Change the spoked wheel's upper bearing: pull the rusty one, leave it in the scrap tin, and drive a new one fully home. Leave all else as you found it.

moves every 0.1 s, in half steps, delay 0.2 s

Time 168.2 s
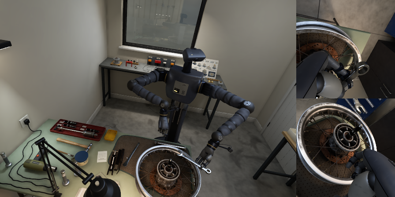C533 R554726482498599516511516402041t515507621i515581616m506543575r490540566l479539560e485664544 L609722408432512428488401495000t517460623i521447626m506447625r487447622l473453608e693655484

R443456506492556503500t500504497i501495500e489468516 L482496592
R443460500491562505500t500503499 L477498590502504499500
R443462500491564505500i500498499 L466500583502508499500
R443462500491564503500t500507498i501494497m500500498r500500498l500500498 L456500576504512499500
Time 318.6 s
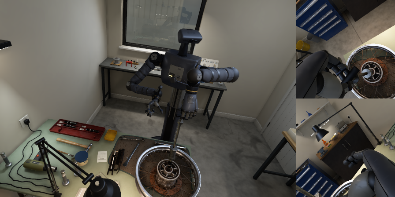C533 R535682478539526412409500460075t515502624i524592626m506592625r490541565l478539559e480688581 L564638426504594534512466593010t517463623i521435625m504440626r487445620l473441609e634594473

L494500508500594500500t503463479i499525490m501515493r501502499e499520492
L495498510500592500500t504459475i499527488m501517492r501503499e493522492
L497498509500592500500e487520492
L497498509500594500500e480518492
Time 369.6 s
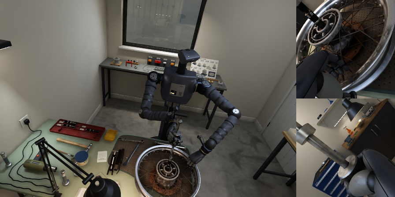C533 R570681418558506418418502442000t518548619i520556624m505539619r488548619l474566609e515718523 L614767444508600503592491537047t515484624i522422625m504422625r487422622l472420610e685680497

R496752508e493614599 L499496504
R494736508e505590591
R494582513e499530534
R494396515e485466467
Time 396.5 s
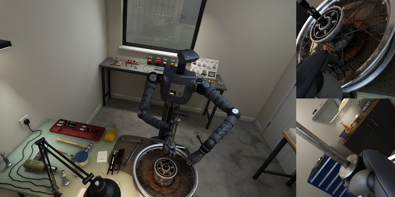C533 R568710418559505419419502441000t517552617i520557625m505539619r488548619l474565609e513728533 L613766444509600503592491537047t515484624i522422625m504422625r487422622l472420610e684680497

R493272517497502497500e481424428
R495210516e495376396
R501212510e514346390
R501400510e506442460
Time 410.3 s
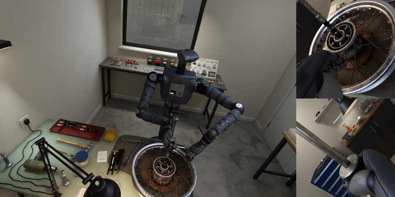C533 R566700421560505420420502440000t517552617i521557625m505538619r488548619l474566609e509725531 L610745445509600503592491537073t515497624i521410625m504410625r487409622l472409608e688669498

R502512512e496498501 L499496504
R502506512e496496499 L499496504
Re495498497
hold
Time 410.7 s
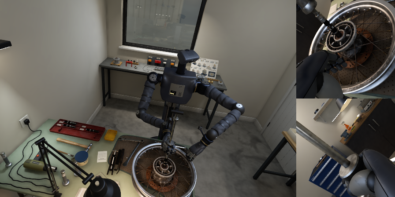C533 R566707421561505421421502439000t517552617i521557625m505538619r488548619l474566609e509728534 L610745445509600503592491537073t515497624i521410625m504410625r487409622l472409608e688669497

hold
R510400505506502504500e498458456
R518290498504504505500e503410408
R529220492e522360377
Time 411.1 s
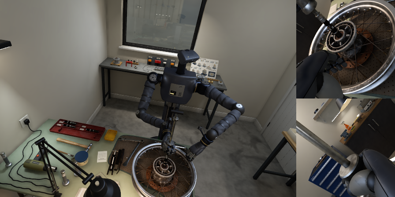C533 R566707421561505421421502439000t517552617i521557625m505538619r488548619l474566609e509728534 L610745445509600503592491537073t515497624i521410625m504410625r487409622l472409608e688669497

R539228483e543334381 L505500503
R527408491506498506500e519434456
R507496502500500500500 L504500501
hold
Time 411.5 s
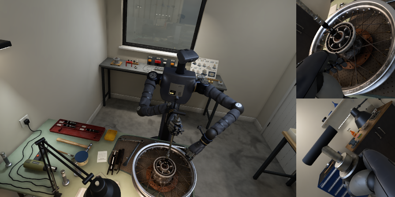C533 R569660418559507420419504441000t516552617i520556624m505538619r488548619l473567609e513704513 L609745446509600503592491537073t515497624i521410625m504410625r487409622l472409608e688669497

hold
hold
R509488495
hold
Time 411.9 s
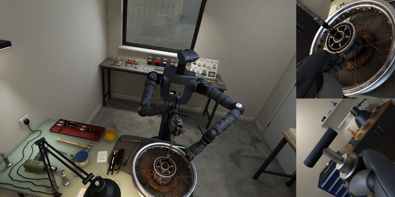C533 R568661419559504419419503441000t516552617i520556624m505538619r488548619l473567609e513706514 L609745446509600503592491537073t515497624i521410625m504410625r487409622l472409608e688669497

hold
R496594514506498506500e478546535
R488696521504496507500e463598580
R485744518e471608598
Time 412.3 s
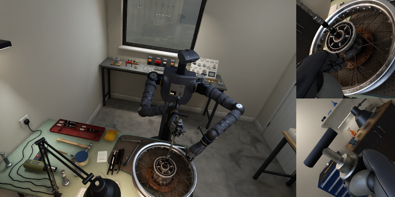C533 R569660418559505419419503441000t516552617i520556624m505538619r488548619l473567609e514706514 L610745445509600503592491537073t515497624i521410625m504410625r487409622l472409608e688669497

R492710513508498504500e490582585
R499644511e501550554
R500554513e496516518
R505402503e491458454
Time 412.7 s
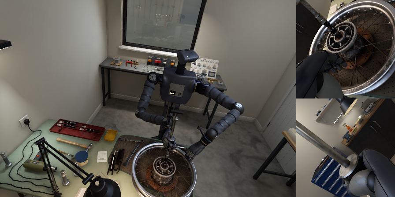C533 R566703421561505421421502439000t517552617i521557625m505538619r488547619l474566609e509726532 L609745445509600503592491537073t515497624i521410625m504410625r487409622l472409608e688669497

R516272492e500398397
R527204485e519348367 L499496504
R537218477e539326377
R527410487e517434456 L507502496
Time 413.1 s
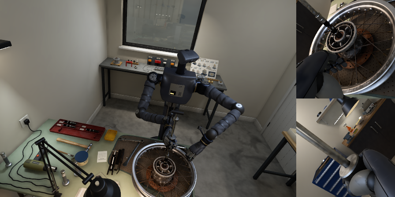C533 R566685421560504420420502440000t516552617i521557625m505538619r488547619l474566609e509720525 L609745446509600503592491537073t515497624i521410625m504410625r487409622l472409608e688669497

R500494500503500501500 L502500499
hold
hold
L503500501
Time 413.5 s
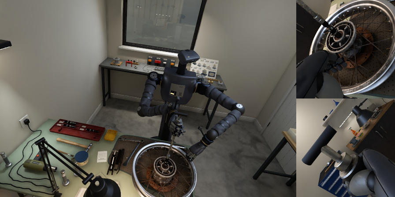C533 R569661419560505420420501440000t516552617i521556625m505538619r488547619l474566609e512707515 L610745445508600503592491537073t515497624i521410625m504410625r487409622l472409608e688669497

R509496495505500503500
R508512497
R501600504e489550535
R496700508506500504500e483594575
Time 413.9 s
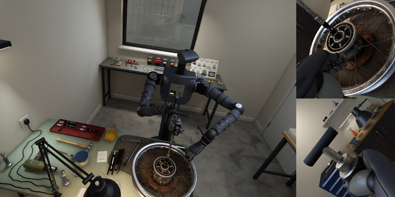C533 R568661419560504420420502440000t516552617i521556625m505538619r488547619l474566609e512707515 L609745445509600503592491537073t515497624i521410625m504410625r487409622l472409608e687669497

R494738508e488604592
R495710510e500582584
R501644508506500504500e505548553
R503554508
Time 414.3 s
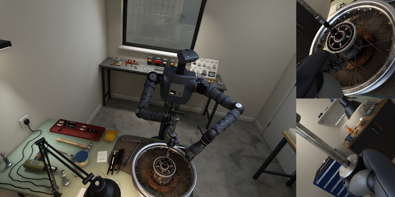C533 R566693421560504420420501440000t516552617i521557625m505538619r488547619l474566609e509723529 L609745445509600503592491537073t515497624i521410625m504410625r487409622l472409608e687669497

R506400500e492460456
R516270491e498402398 L497496505
R527204485e515352368
R535218480e535330377
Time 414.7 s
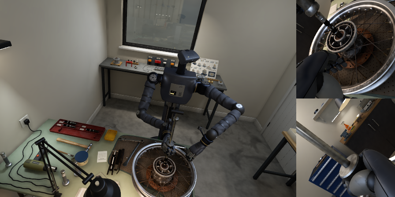C533 R566703421560504420420502440000t516552617i521557625m505538619r488547619l474566609e510727533 L609745445509600503592491537073t515497624i521410625m504410625r487409622l472409608e687669497

R525408487e515434455
R503500501498500501500
R494484515507502502500
hold
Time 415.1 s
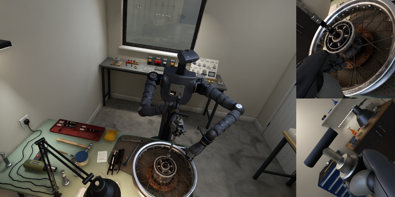C533 R571661416560504420420502440000t516552617i520556625m505538618r488548619l473567609e514706514 L609746444509600504592491537073t515497624i521410625m504410625r487409622l472409608e687670497

hold
hold
hold
hold
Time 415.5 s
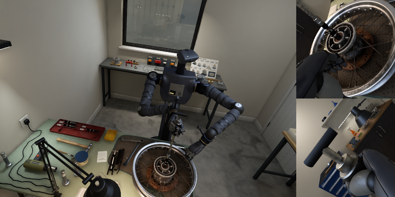C533 R569660418559503420420503441000t516552617i520556624m505538618r488548619l473567609e514706514 L608745446509600503592491537073t515497624i521410625m504410625r487409622l472409608e687669497

R494590519506498504500e478548535
R484694528504496507500e461600580
R482744521e471610598
R489712510508498504500e490582585
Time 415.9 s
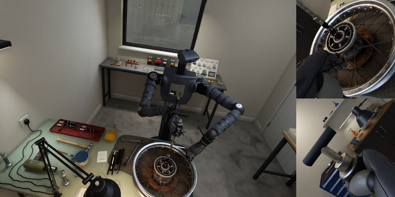C533 R569665419560503420420501440000t516552617i521556625m505538619r488547619l474566609e512710517 L609745445508600503592491537073t515497624i521410625m504410625r487409622l472409608e687669497

R496646508e499548553
R497552509
R502400499e492456452
R513270487e501396394
